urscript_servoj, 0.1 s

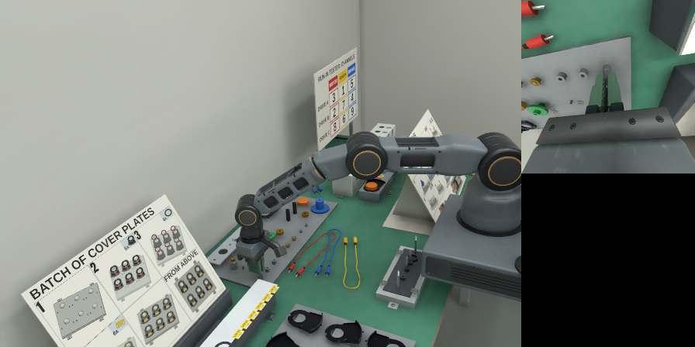R joints -26 77 44 0 59 26, 616 273 48, 0 0 -100, -1 100 0, 5. Torso joints 580. Base. Camera -39 1154 878, 51 -74 -44, -85 -52 -11
servoj([-0.4564, 1.3413, 0.7751, -0.0018, 1.0226, 0.4488])
rq_move(242)
set_torso([0.580])
set_base([0.000, 0.000, 0.0000])

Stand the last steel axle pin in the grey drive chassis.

servoj([-0.4565, 1.3225, 0.7902, -0.0018, 1.0259, 0.4489])
rq_move(255)
set_base([0.000, 0.000, -0.0003])
